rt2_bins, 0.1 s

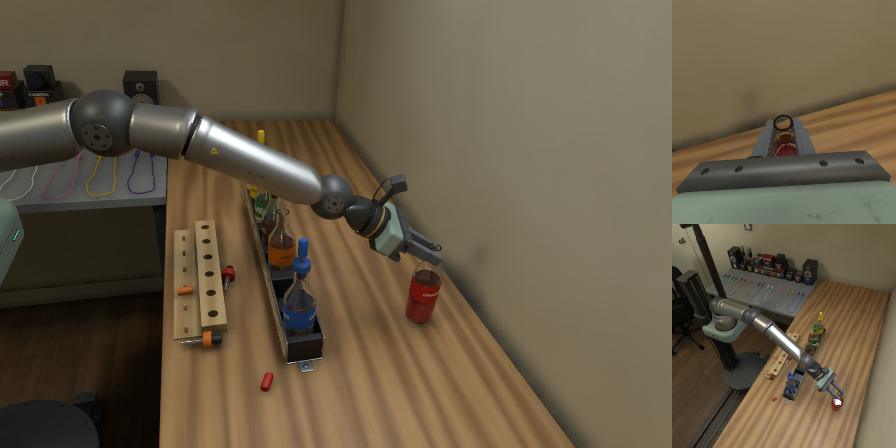R 920 -218 162, 86 -21 -48, -23 -97 0, 25. Base. Camera 516 -839 655, 27 80 -53, 96 -27 9

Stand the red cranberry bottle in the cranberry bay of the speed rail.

0 123 130 138 128 128 128 255 128 128 128
